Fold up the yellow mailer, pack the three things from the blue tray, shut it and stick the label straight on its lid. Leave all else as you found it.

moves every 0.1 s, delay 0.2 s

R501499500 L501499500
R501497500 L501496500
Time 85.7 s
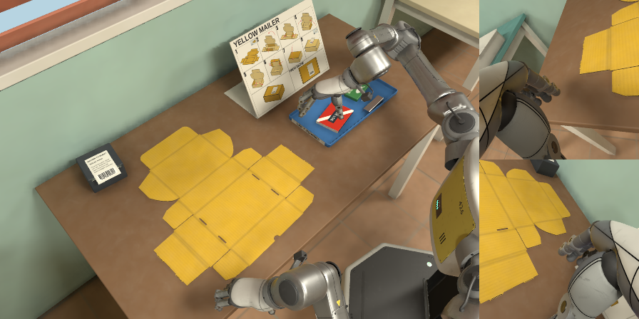C553 R567736471500600500402500521104t509490633i525612635m507613635r489613631e638714535 L507754331500600500598500479104t509510633i525388635m506387635r489387631e575747261

R501490500e499492500 L501490500e499492501
R501482500e499484500 L501482499e499483501
R501475500e498478499 L501475499e499478501
R502475500e497479499 L501474500e498478502
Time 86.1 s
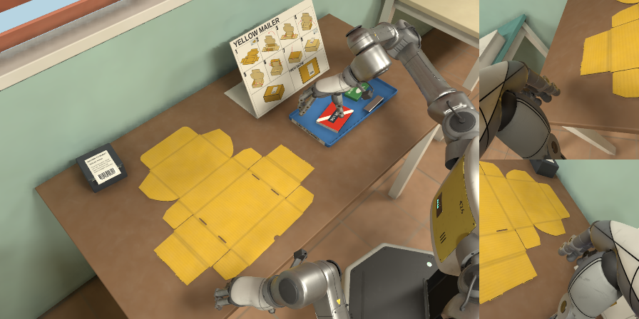C553 R567732471500600500402500521104t509490633i525612635m507613635r489613631e638710534 L507750331500600500598500479104t509510633i525388635m506387635r489387631e575744261

R501475500e498478499 L501475500e498477502
R501477499e498479499 L501477500e499479501
R501480499e498481500 L501480500e500481501
R501487499e500485500 L501487500e501485500
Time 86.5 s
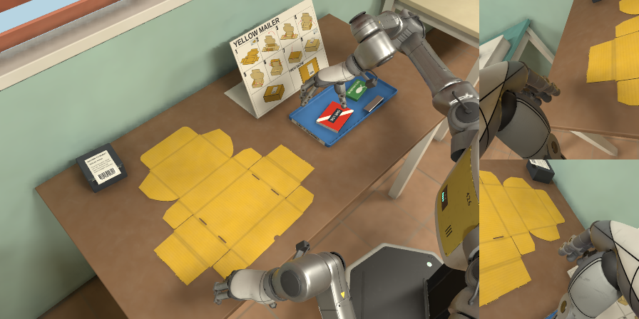C553 R567722471500600500402500521104t509490633i525612635m507613635r489613631e638701534 L507739331500600500598500479104t509510633i525388635m506387635r489387631e574734261

R501495500 Le501494500
hold
hold
hold
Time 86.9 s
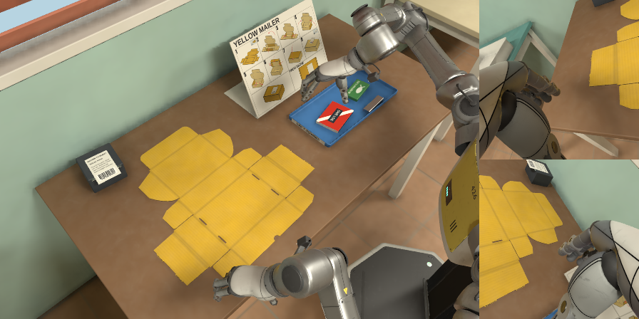C553 R567719471500600500402500521104t509490633i525612635m507613635r489613631e638696535 L507737331500600500598500479104t509510633i525388635m506387635r489387631e575730261

hold
B500502498
B501508493
B502518484
B503529475
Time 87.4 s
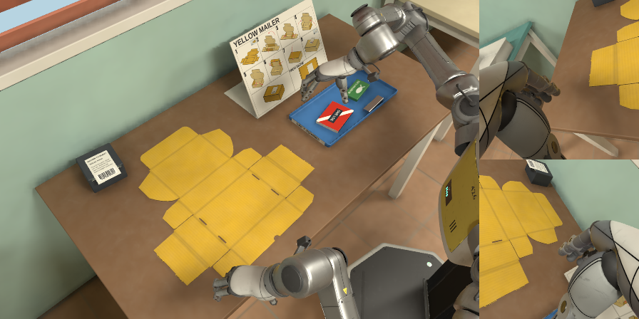C553 R568719471500600500402500521104t509490633i525612635m507613635r489613631e639696534 L507736331500600500598500479104t509510633i525388635m506387635r489387631e573730260

B505539467
B506547460
B508555453
B509561447
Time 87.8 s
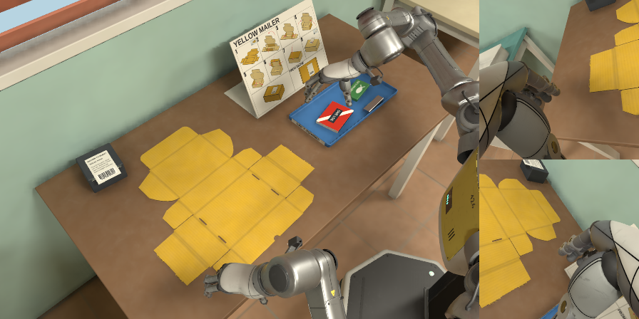C553 R571719467500600500404500529104t509490633i525612635m507613635r489613631e648696522 L499736332500600500596500471104t509510633i525388635m506387635r489387631e558730256

B510565443
B510568441
B510570440
B510570440
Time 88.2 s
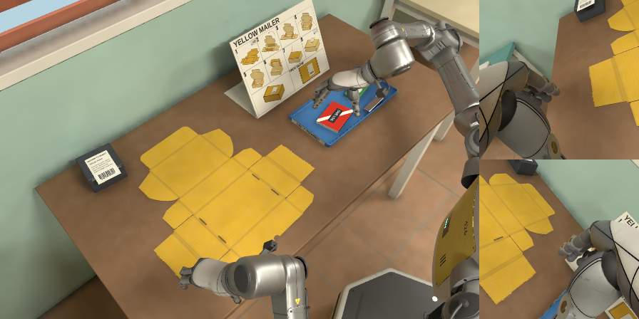C553 R575719458500600500410500543104t509490633i525612635m507613635r489613631e661697499 L484736336500600500590500457104t509510633i525388635m506387635r489387631e529730251

B510568441
B510564444
B509559449
B507552456
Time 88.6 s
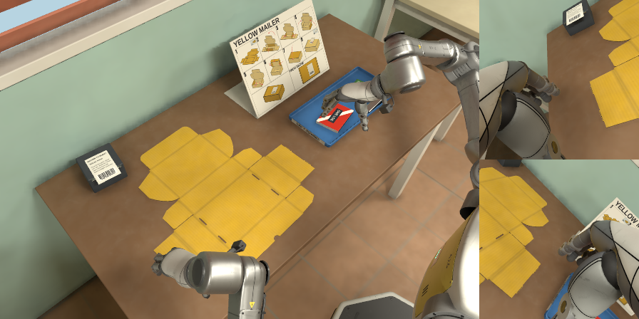C553 R579719447500600500419500558104t509490633i525612635m507613635r489613631e670697473 L468737342500600500581500442104t509510633i525388635m506387635r489387631e498730252

B506544462
B504534470
B503525478
B502515487
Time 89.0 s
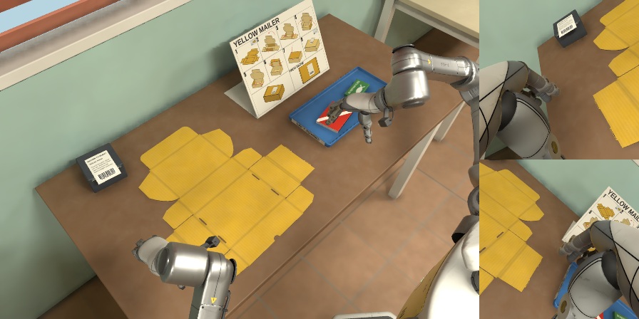C553 R580719439500600500426500567104t509490633i525612635m507613635r489613631e674696458 L458737348500600500574500433104t509510633i525388635m506387635r489387631e481730254

hold
hold
hold
hold
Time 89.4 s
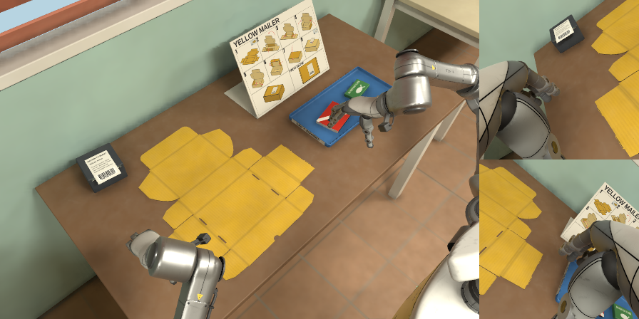C553 R580719437500600500429500570104t509490633i525612635m507613635r489613631e675696451 L454737351500600500571500430104t509510633i525388635m506387635r489387631e473730256

hold
hold
Li499500500m500504500
Li497500500m499525496r499517501
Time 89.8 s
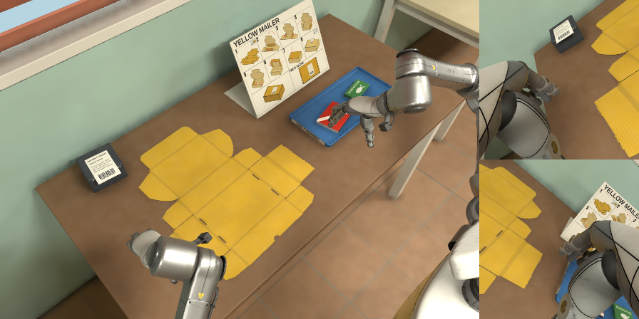C553 R581719437500600500429500570104t509490633i525612635m507613635r489613631e675696452 L454737351500600500571500430104t509510633i525388635m506387635r489387631e473730256

Li494500500m499554477r499546491
Li493500500m500557458r500566460
Lm501536454r501550443
Lm501514471r502523452
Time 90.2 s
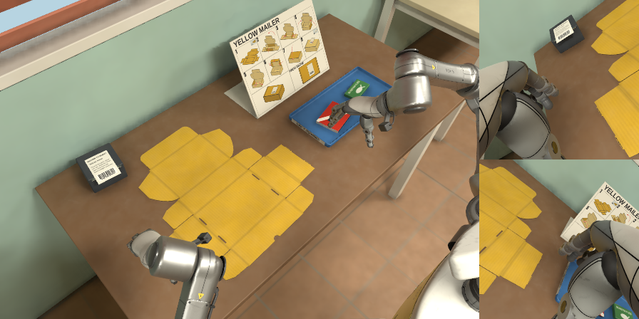C553 R581719437500600500429500570104t509490633i525612635m507613635r489613631e675696452 L455736351500600500571500430092t509510633i522388635m506415630r488407632e473730255

hold
Lm500502493r500500493
hold
Ri499500500m500496500
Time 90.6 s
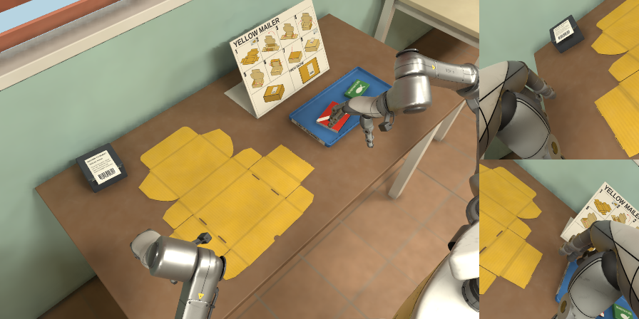C553 R581719437500600500429500570104t509490633i525612635m507613635r489613631e675696452 L455736351500600500571500430073t509510633i517389635m506453585r489457573e473730256

Ri497500500m499475496r499483501 Lr500500499
Ri494500500m499446477r499454491
Ri493500499m500443458r500434460
Rm501464454r501449443
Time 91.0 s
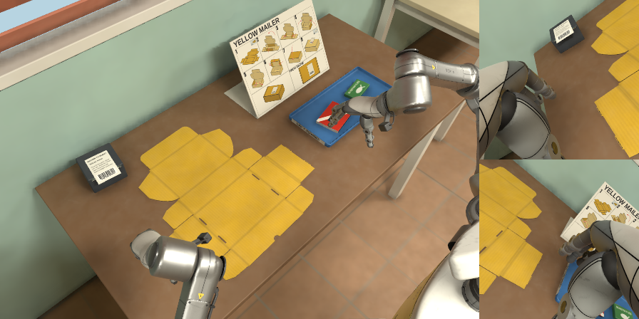C553 R581719437500600500429500570098t509490633i523612635m506597634r488603632e675696452 L455736351500600500571500430072t509510633i517389635m506453580r489457572e473730256

Rm501486471r502478451
Rr501497476
Rm500498493
hold
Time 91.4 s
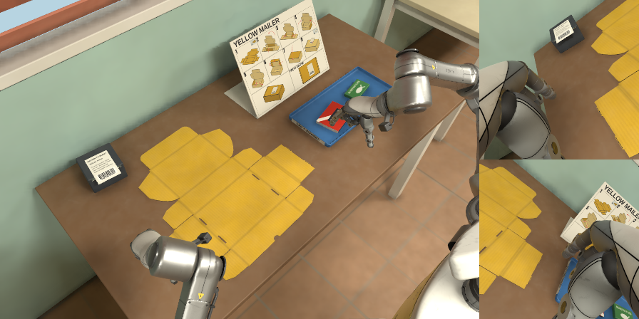C553 R581719437500600500429500570074t509490633i517612634m506549587r489543579e675696452 L455736351500600500571500430072t509510633i517389635m506453580r489457571e473730256

hold
R500500498499500500500
R497501495497499501500
R493503491493497502500
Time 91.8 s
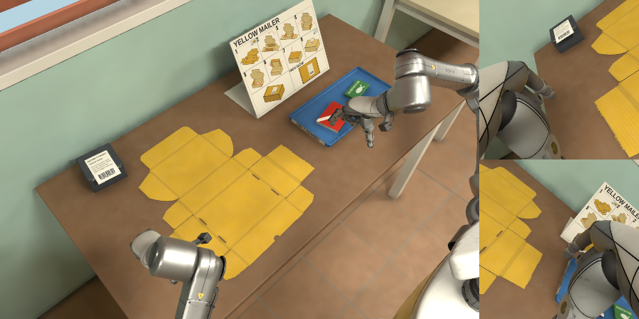C553 R581719437500600500429500570073t509490633i517612634m507547580r489543572e674697452 L455736351500600500571500430072t509510633i517389635m506453580r489457571e473730256

R489505486489495502500e493506502
R484506480484494503500e492507503
R479505475480494505500e490511504
R475503470475493507500e487516504
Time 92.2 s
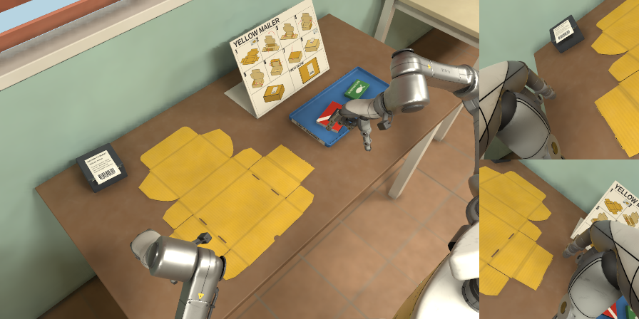C553 R577721432498599488425507566073t509490633i517612634m507547580r489543572e672699453 L455737351500600500571500430072t509510633i517389635m506453580r489457571e473730256

R472498468470494509500e487520504
R468492468466495511500e486523504
R464485471461497512500e483524503
R460478478457501513500e482529503
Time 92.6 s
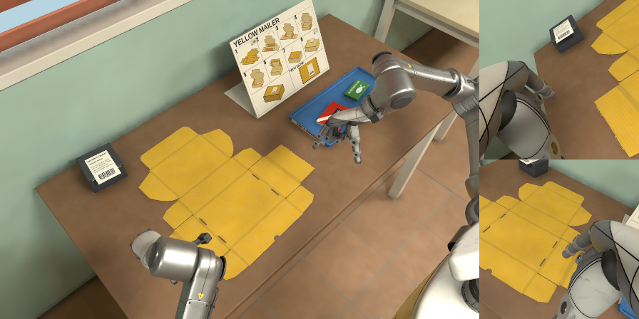C553 R567721420493590458419520556073t509490633i517612634m507547580r489543572e668704454 L455737351500600500571500430072t509510633i517389635m506453580r489457571e473730256

R455472490453505513500e481533501
R451469506450510513500e480535500
R446469527447516512500e481535498
R443480549445522509500e480540496
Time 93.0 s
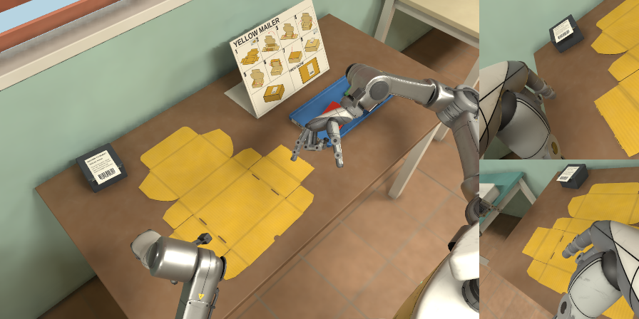C553 R547709409479541411414536537073t509490633i517612634m507547580r489543572e658717455 L454736351500600500571500430072t509510633i517389635m506453580r489457571e473730255

R441494573444528506500e478540494
R443516592443532502500e479542491
R449536602442535497500e478539490
R458541596438533492500e478529491
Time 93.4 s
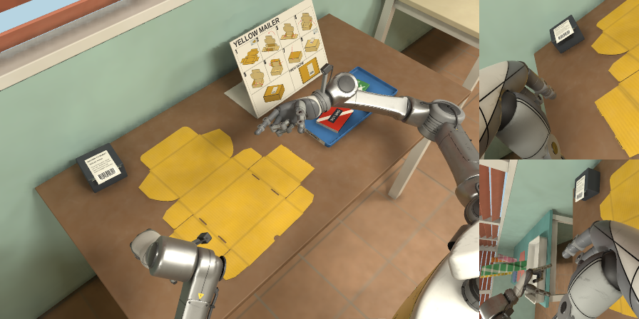C553 R525699428454476414419550530073t509490633i517612634m507547580r489543572e651728454 L454736351500600500571500430072t509510633i517389635m506453580r489457571e473730255

R467527577432526492500e476516494
R471502551426517494500
R473485525423509496500
R474480504423504496500
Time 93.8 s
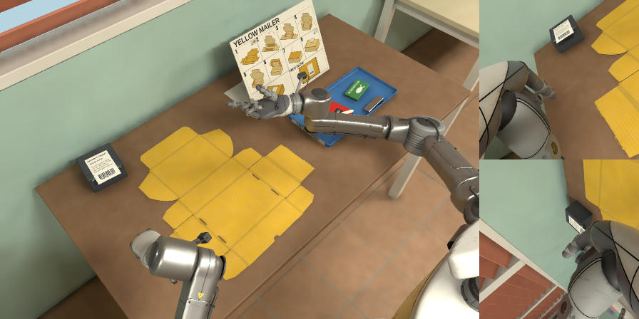C553 R504711473426433495434575496074t509490633i517612634m507547580r489543572e640738451 L455736351500600500571500430072t509510633i517389635m506453580r489457571e473730255

R475488491423502494500
R477502485428501491500
R482517487437502488500e480477501
R489529495448504485500e482478501
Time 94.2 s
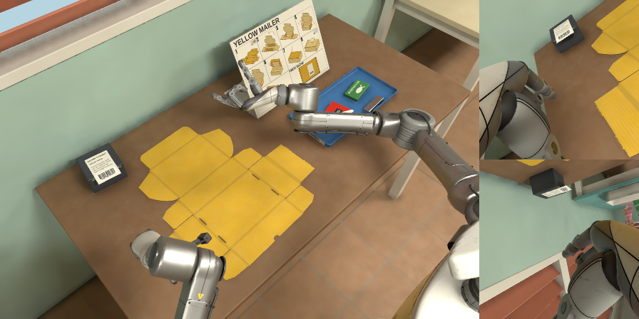C553 R492707477423472557436536432074t509490633i517612634m507547580r489543572e630728452 L454737351500600500571500430072t509510633i517389635m506453580r489457571e473730255

R496535501457505483500e486478501
R502536504463505483500e489479501
R507535503466505483500e491479501
R512533503469505482500
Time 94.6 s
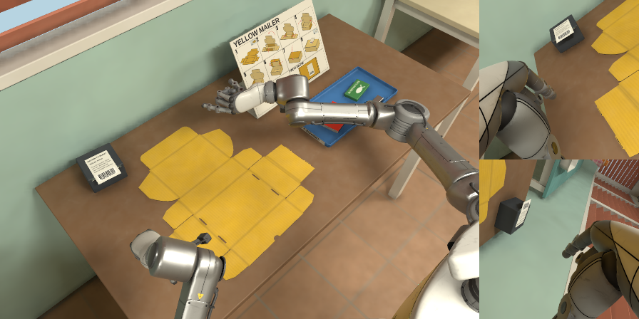C553 R488721476426526562435498424074t509490633i517612634m507547580r489543572e626723452 L454737351500600500571500430072t509510633i517389635m506453580r489457571e473730255

R518531503472505481500
R524527502474504481500e494487500
R529524501476503482500e496488501
R530517500478502483500e498489500
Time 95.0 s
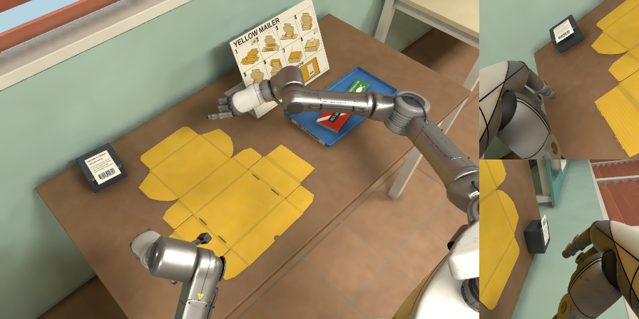C553 R494739477445572542426482435074t509490633i517612634m507547580r489543572e624715453 L454737351500600500571500430072t509510633i517389635m506453580r489457571e473730255

R530513498480501484500e496490500
R526508495483499487500e497492499
R522504494486498490500e497495499
R519501494488498492500e497496499
